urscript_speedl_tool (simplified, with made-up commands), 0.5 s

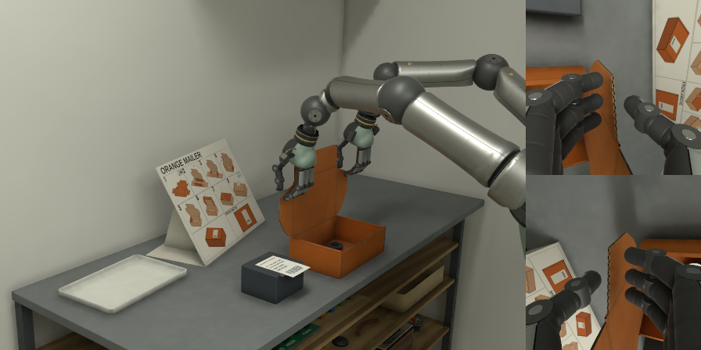R 260 496 1899, -27 94 21, 74 35 -57, 23, tips 0 -21 145, 23 19 146, 0 19 146, -23 18 147. L 72 496 1653, -28 94 20, -75 -34 57, 20, tips 0 20 145, 23 -19 147, 0 -18 147, -23 -18 147. Base. Camera 721, 1 27 96, 100 -2 0

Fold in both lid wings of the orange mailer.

right: speedl(in_tool([0.001, 0.016, 0.023, 0.00, 0.01, 0.14]), a=5)
right: rq_move(236)
right: set_thumb([0.000, 0.011, 0.000])
right: set_index([0.000, -0.012, 0.000])
right: set_middle([0.000, -0.012, 0.000])
right: set_ring([0.000, -0.014, 0.000])
left: speedl(in_tool([-0.001, -0.016, 0.022, 0.01, 0.01, -0.13]), a=5)
left: rq_move(240)
left: set_thumb([0.000, -0.007, -0.001])
left: set_index([0.000, 0.009, 0.000])
left: set_middle([0.000, 0.010, 0.000])
left: set_ring([0.000, 0.008, 0.001])
set_base([0.000, 0.000, 0.000])
